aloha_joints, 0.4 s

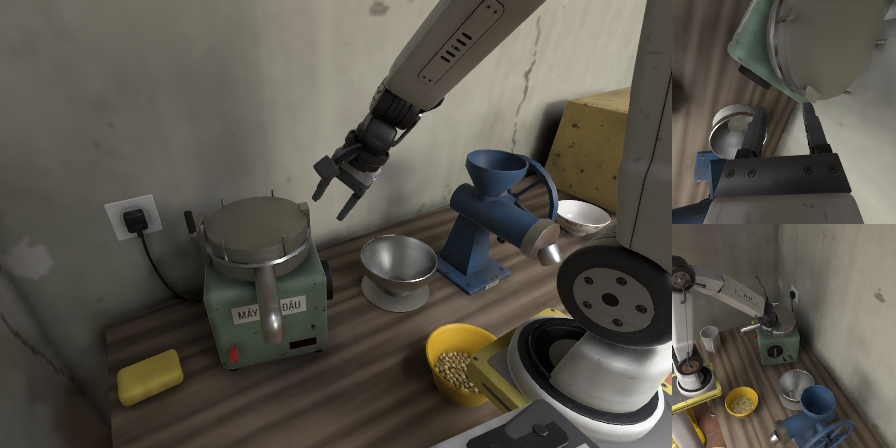R joints -4 5 132 44 29 25, 482 89 299, 33 36 -88, 76 46 47, 42. Camera 40 339 587, 72 -42 -54, -51 -86 0
[-0.070, 0.081, 2.301, 0.763, 0.502, 0.433, 0.61]

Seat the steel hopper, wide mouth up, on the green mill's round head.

[0.210, 0.162, 2.403, 0.986, 0.500, 0.009, 0.61]
